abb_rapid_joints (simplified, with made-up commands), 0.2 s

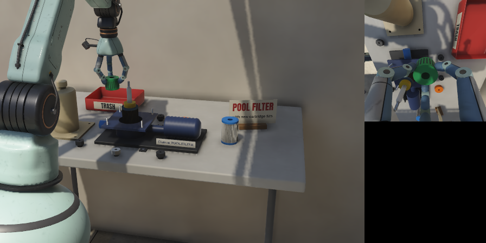R joints -16 25 84 -3 62 37, 509 147 937, -1 0 -100, 94 -33 -1, 43, tips 0 -29 146, 26 15 146, -26 15 146. Torso joints 192. Base. Camera -736 -735 1389, 83 41 -38, 44 -90 -1
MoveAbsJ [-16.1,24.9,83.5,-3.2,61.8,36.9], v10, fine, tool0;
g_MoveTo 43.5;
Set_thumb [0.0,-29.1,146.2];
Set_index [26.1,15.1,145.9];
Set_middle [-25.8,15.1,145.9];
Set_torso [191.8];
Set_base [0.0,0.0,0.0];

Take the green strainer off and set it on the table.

MoveAbsJ [-18.4,31.1,80.1,-3.4,59.0,32.9], v300, fine, tool0;
g_MoveTo 28.9;
Set_thumb [0.0,-15.9,141.5];
Set_index [11.9,5.5,139.9];
Set_middle [-10.8,6.6,139.8];
Set_base [-0.1,-0.1,0.0];
